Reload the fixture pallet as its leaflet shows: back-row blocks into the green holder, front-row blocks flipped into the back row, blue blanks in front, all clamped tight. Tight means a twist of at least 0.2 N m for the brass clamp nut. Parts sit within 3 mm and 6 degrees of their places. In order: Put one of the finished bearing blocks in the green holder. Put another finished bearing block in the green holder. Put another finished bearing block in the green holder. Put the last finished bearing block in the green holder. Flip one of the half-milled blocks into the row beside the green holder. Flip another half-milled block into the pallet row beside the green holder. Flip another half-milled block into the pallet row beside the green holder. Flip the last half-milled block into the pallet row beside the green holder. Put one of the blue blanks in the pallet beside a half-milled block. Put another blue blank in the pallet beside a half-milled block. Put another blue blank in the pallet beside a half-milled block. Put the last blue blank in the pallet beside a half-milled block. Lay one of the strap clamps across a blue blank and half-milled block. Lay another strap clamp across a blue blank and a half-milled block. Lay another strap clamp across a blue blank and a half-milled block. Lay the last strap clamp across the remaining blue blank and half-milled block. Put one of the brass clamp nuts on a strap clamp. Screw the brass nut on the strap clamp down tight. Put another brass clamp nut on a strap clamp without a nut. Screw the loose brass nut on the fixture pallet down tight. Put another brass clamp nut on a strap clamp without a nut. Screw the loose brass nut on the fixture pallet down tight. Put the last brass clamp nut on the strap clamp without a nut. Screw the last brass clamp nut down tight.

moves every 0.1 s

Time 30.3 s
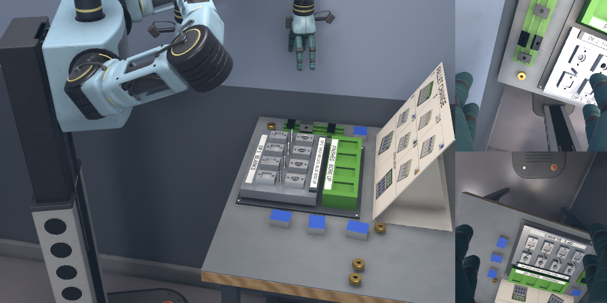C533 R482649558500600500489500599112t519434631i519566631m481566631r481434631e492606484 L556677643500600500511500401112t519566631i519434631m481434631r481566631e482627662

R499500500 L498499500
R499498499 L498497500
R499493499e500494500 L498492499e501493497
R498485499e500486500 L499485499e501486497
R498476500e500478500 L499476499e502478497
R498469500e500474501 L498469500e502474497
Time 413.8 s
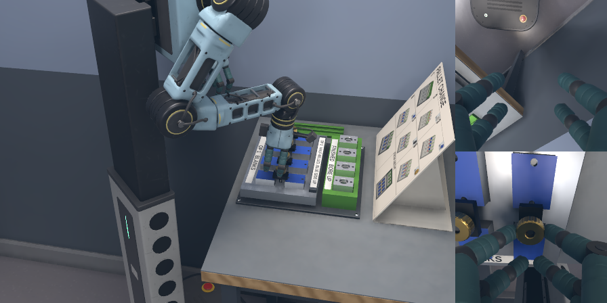C533 R531719562486599502485500401022t518480631i519519631m481510628r481490629e472655525 L492705650500600500441500581052t519534631i519466631m481466631r481534631e419653671

R500499496501472500500t500498500i500502500m500502500r500498500
R500500494501453500500t500496500i500504500m500505500r500495500
R502500492501439500500t500494500i500505500m500510501r500490501e534504454
R503500490500432500500t500496500m500511502r500489502e542502449
R506500490500429500500t500499500m500509502r500491502
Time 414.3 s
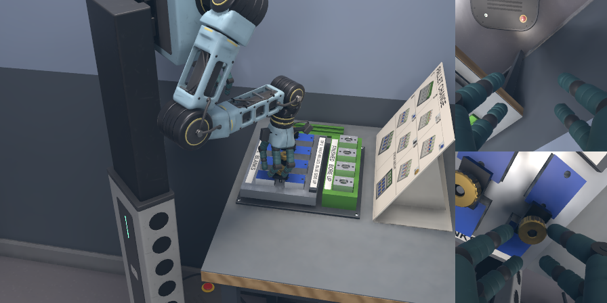C533 R532719560487599495538500407033t519475631i519524631m481516629r481483629e482657512 L492705650500600500441500581052t519534631i519466631m481466631r481534631e419652671

R507500492500428500500m500506502
R508500494500427501500m500504501r500497501
R509500495500428501500
R509500497500428501500r500498500
R510500499500428501500
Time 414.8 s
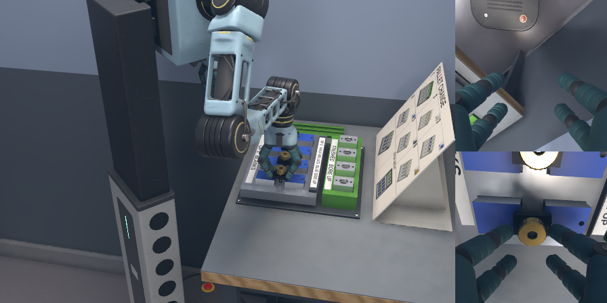C533 R536719557500599486600499494034t519475631i519525631m481524631r481476631e503654497 L492705649500600500441500581052t519534631i519466631m481466631r481534631e419653671

R510500501500428501500r500499500
R509500503500428501500
R508500505500428501500
R506499507500428501500
R505499508501428500500
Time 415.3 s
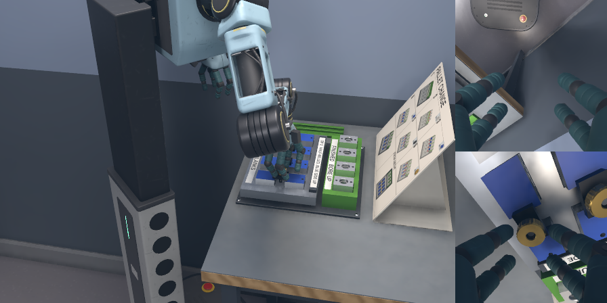C533 R539719559511599491564500576034t519475631i519525631m481525631r481475631e523647490 L492705649500600500441500581052t519534631i519466631m481466631r481534631e419653671

R503499509501428500500
R501500509500428500500
R499500509500428501500
R497500509500428501500
R495500508500428501500
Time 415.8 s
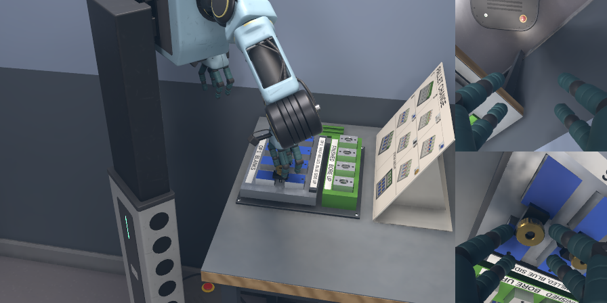C533 R540719563513599506458500591034t519475631i519525631m481525631r481475631e536639488 L492705649500600500441500581052t519534631i519466631m481466631r481534631e419653671

R493499507500428500500
R491499506500428500500
R491499504500427500500
R490500502500427500500
R490500500500427500500
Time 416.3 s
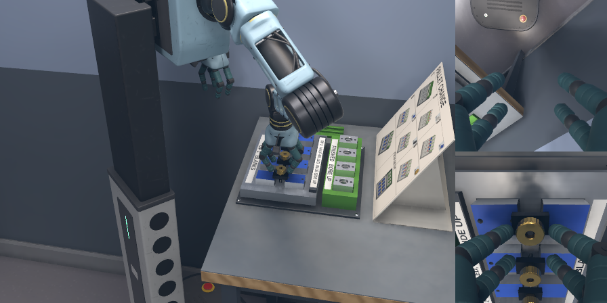C533 R537719566503599513402500521034t519475631i519525631m481525631r481475631e544634489 L492705649500600500441500581052t519534631i519466631m481466631r481534631e419653671

R490500498500428500500
R491499498501440501500
R494499498501462501500
hold
R499500500500493500500
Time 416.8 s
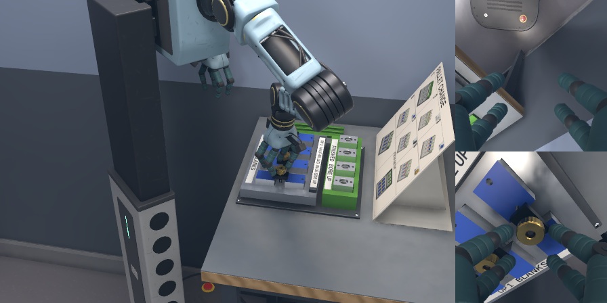C533 R533719565492599512418500443034t519475631i519525631m481525631r481475631e548631490 L492705649500600500441500581052t519534631i519466631m481466631r481534631e419653671

R499500500
hold
hold
R499500500500501500500t500504500i500495500m500496500r500505500
R499500500500503500500
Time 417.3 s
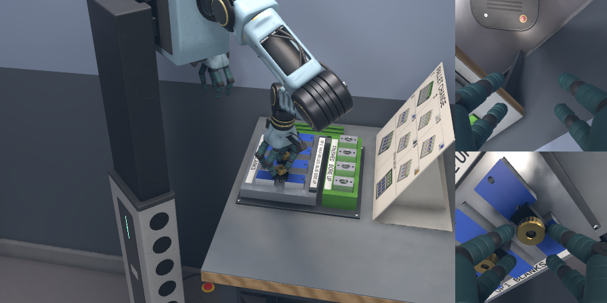C533 R533719565492599511419500441030t519477631i519523631m481523631r481477631e548632490 L492705649500600500441500581052t519534631i519466631m481466631r481534631e419653671

R499500500500505500500t500504500i500495500m500496500r500505500
R500500500500508500500t500504500i500495500m500496500r500505500
R501500501500515500500t500504500i500495500m500496500r500505500
R503500501500525500500t500501500i500499500m500499500r500501500
R505499501500541500500t500503499i500494498m500496499r500504499
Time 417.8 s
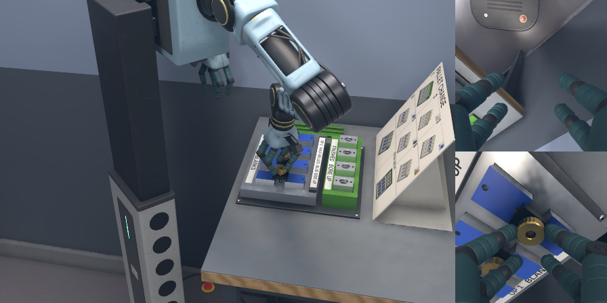C533 R534719565494599513409500459024t518480631i519520632m481518631r481483631e548632490 L492705649500600500441500581052t519534631i519466631m481466631r481534631e419653671

R507499501500555500500t500505498i500491497m500494498r500506498
R508499500500565499500
R509500499500569499500t500506498i500490497m500495498r500505498
R508500497500571499500
R508500495500572500500
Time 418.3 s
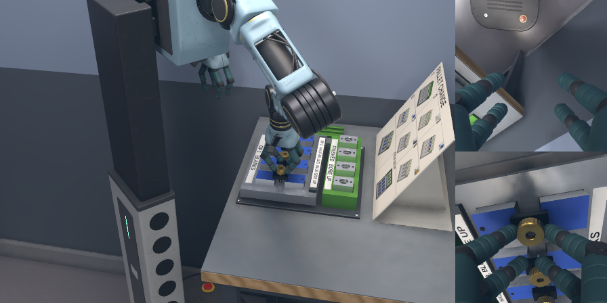C533 R538719565507599512412500547022t518481631i519519631m481512628r481489628e543635488 L492705649500600500441500581052t519534631i519466631m481466631r481534631e419653671

R506499493500572500500m500499500
R505499491500572500500
R503499491500572499500e474517501
R501500490500573499500e471518502
R499500489500573499500e468519504
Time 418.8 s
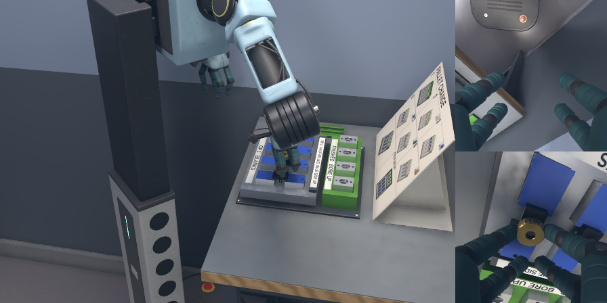C533 R540719562514599503484500599022t518480631i519519631m481511628r481490628e534641488 L492705649500600500441500581052t519534631i519466631m481466631r481534631e419653671

R497500489500572500500
R495499490500572500500
R493499491499572500500
R492499493499572500500
R490500494499572500500
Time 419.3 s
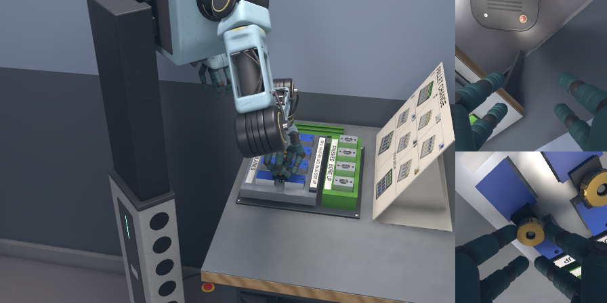C533 R539719558507599489582500557022t518481631i519519631m481511628r481490628e520648490 L492705649500600500441500581052t519534631i519466631m481466631r481534631e419652671

R489500496500572500500
R489500498500572500500
R489499500499572500500
R489499502499568500500
R492500502499549500500
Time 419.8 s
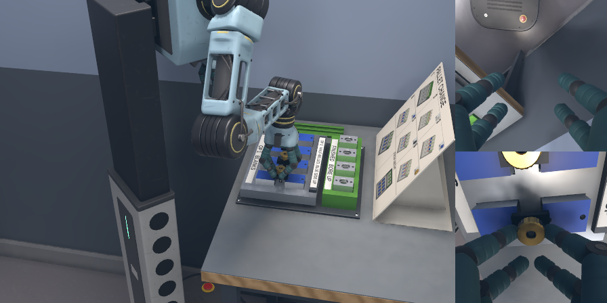C533 R535719557495599487595501470022t518481631i519519631m481511628r481490628e499655499 L492705649500600500441500581052t519534631i519466631m481466631r481534631e419652671

R495500501
hold
R499500500500503499500
hold
Rt501504499i499491497m500501500r500499500
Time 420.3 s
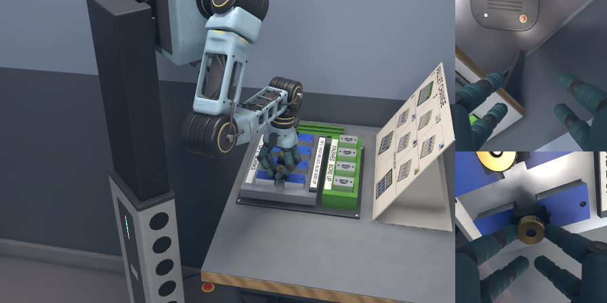C533 R534719557493599488585500448022t518481630i519519631m481511628r481490628e494656502 L492705649500600500441500581052t519534631i519466631m481466631r481534631e419652671

Ri499490497
R500500500500495500500t500502499i500495498m500500501r500500501
R501500500500487500500t499500500i500499500m500499500r500501500
R502500499500480500500t500498500i500502500m500502500r500498500
R503500499500476500500t500496500i500504500m500504500r500496500
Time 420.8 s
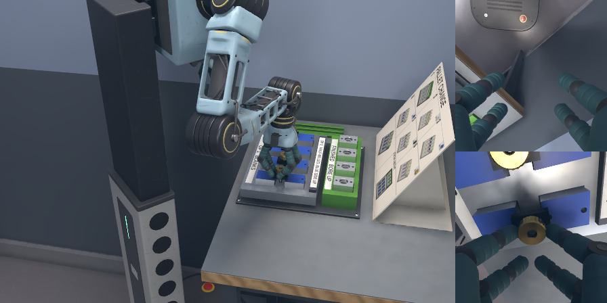C533 R534719557494599487591500458025t518480630i519521632m481511629r481489629e496655500 L492705649500600500441500581052t519534631i519466631m481466631r481534631e419652671

R503500499500479500500t500494500i500505500m500509501r500490501
Rt500497501m500510502r500489502
Ri500502500m500509502r500491502
Rr500494501
R499499500500499500500t500499500m500504501
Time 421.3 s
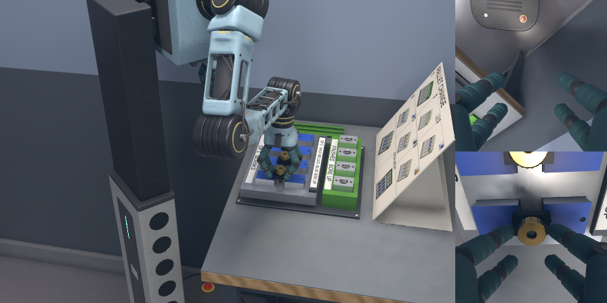C533 R535719557497599486597500475034t518476631i519525632m481523631r481477631e500655498 L492705649500600500441500581052t519534631i519466631m481466631r481534631e419652671

hold
Rt500506499i500494499m500495500r500504500
Rt500506500m500495500
Ri500494500m500495500
Rt500505500i500498500m500495500r500504500
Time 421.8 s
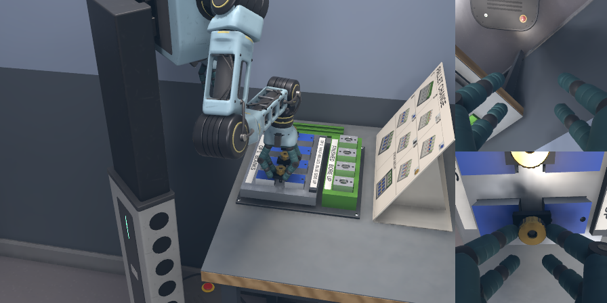C533 R535719557497599486597500476025t518480631i519521631m481520631r481480631e500654498 L492705649500600500441500581052t519534631i519466631m481466631r481534631e419652671

R499500500500501500500t500505500i500501500m500495500r500504501
Rt501500500m500495500
R500500500m500495500r500504500
Ri500499500m500495500r500505500
R500500500500501500500m500496500r500505500
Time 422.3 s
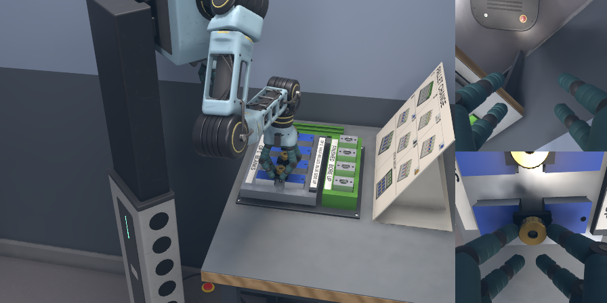C533 R535719557497599486597500475026t519481631i519523631m481512631r481486631e500655498 L492705649500600500441500581052t519534631i519466631m481466631r481534631e419652671

Rt500502500i500498500m500499500r500501500
Rt500515494i500479492m500482491r500518491
R499500500500503500500t500526487i500462480m500466477r500533478
R499500500501507500500t499532480i500454467m500461466r500539467
R498499501501514500500t499531481m500465469r500535470
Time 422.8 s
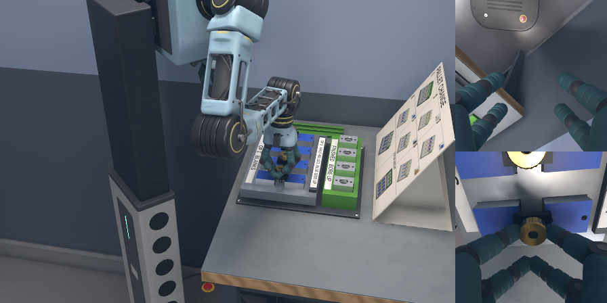C533 R534719557496599487595500470019t518484630i519520631m481504628r481494628e499655499 L492705649500600500441500581052t519534631i519466631m481466631r481534631e419652671

R498499501500519500500i500454467r500535470
R497499501500524500500e486503510
R497499501500525500500
R497499501500526500500
R497499502500526500500
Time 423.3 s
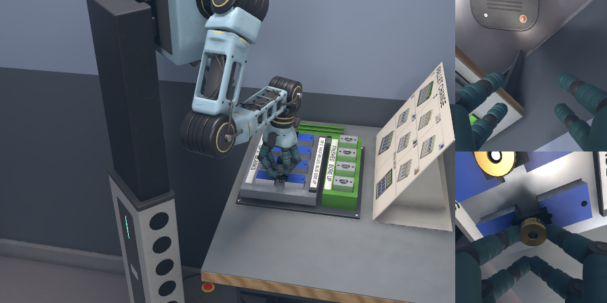C533 R533719558492599489581500441019t517484630i519520631m481504628r481494628e493656502 L492705650500600500441500581052t519534631i519466631m481466631r481534631e419653671

R497499502500527500500
R498499502500525500500
R498499501500518500500
R499499500500511500500
hold
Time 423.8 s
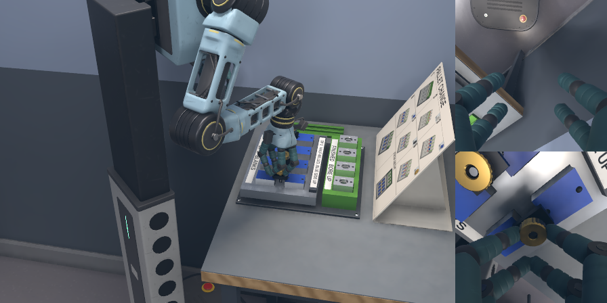C533 R532719559489599491562500422019t517484630i519520631m481504628r481494628e487657508 L492705650500600500441500581052t519534631i519466631m481466631r481534631e419653671

hold
hold
R499499500501511500500t502530483i499454467
R498499501501520500500i498454467
R498499501500520500500i498454467
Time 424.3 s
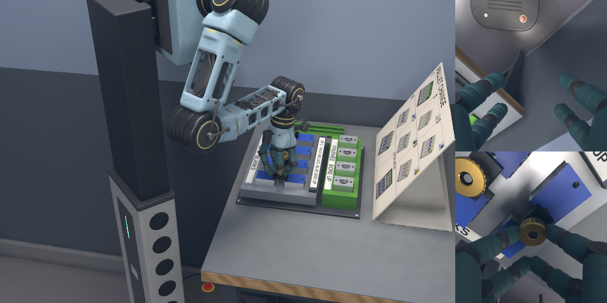C533 R532719559488599493552500415019t517484630i519519631m481504628r481494628e485657509 L492705650500600500441500581052t519534631i519466631m481466631r481534631e419653671

Rt502531482i498455467
R499499500500506500500i498455467
Ri498455467
Ri498454467
Ri498454467
Ri498454467
Ri498454467
Ri498454467
Ri498454467
Ri498454467
Ri498454467
Ri498454467
Ri497454467
Ri497454467
R500499499500504500500i497454467
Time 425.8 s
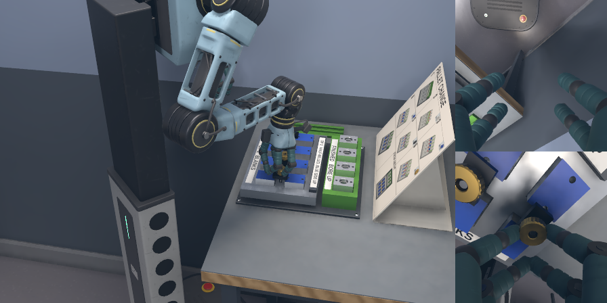C533 R532719560488599493546500411019t518484630i519520631m481504628r481494628e483657511 L492705650500600500441500581052t519534631i519466631m481466631r481534631e419653671

R499499500500508500500i497454467
R499499500500510500500i497454466
Ri497454466
Ri497454466
Ri497454466
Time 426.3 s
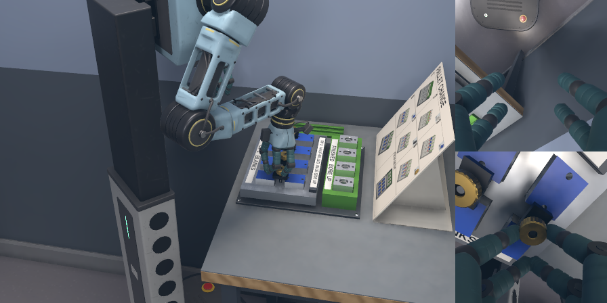C533 R532719560487599494539500408019t518484630i519520631m481504628r481494628e482657513 L492705650500600500441500581052t519534631i519466631m481466631r481534631e419653671

Ri497454466
Ri497454466
Rt501524488i498463478m500472479r500528480
R500498499t500509497i499486495m500489494r500511494
Rt500499500i500501500m500501500r500499500
Rt500497500i500503500m500503500r500497500
R500498499t500496500i500505500m500505500r500496500
Rt501492500i500508500m500515502r500487502
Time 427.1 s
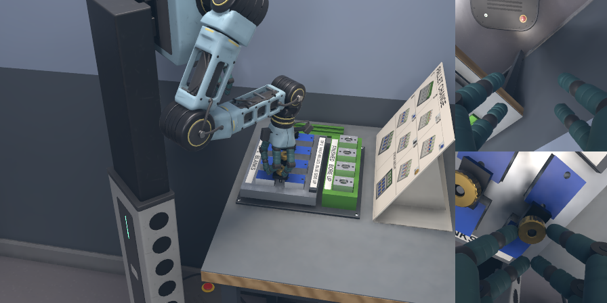C533 R532718560487599494538500408029t518479631i519524631m481508628r481490628e482657513 L492705649500600500441500581052t519534631i519466631m481466631r481534631e419653671

R500499500t501492500i500505500m500516502r500486502
Rt500497500i500499500m500513502r500488502
R500498500i500498500m500508501r500493501
R501490500i500498500r500496501
R504480503t500501500e504502500
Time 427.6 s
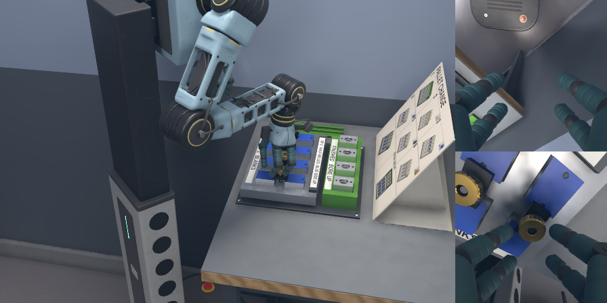C533 R532717560487599495538500407035t518475631i519526631m481524631r481476631e481657513 L492705649500600500441500581052t519534631i519466631m481466631r481534631e419653671

R516470512e516512509
R527465521e530520521
R531468526500501500500e535523528
R530474528501500500500e545520517
R526480526e570512487
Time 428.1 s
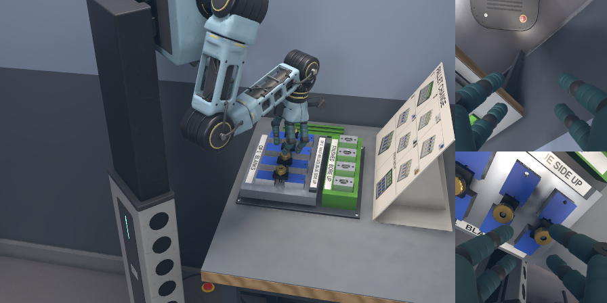C533 R542705570487599495538500407034t518475631i519525631m481524631r481476631e492663520 L492705650500600500441500581052t519534631i519466631m481466631r481534631e419652671

R518482522500500500500e577504473
R504483516e568496471
R484484510e546490473
R460487501e516488471
R445490495e493487472
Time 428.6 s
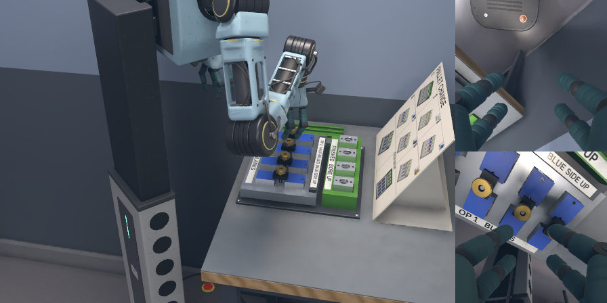C533 R540699575488599494538499407034t518475631i519525631m481524631r481476631e515663511 L492705649500600500441500581052t519534631i519466631m481466631r481534631e419652671

R443492493
R454494494
R472496497
hold
hold
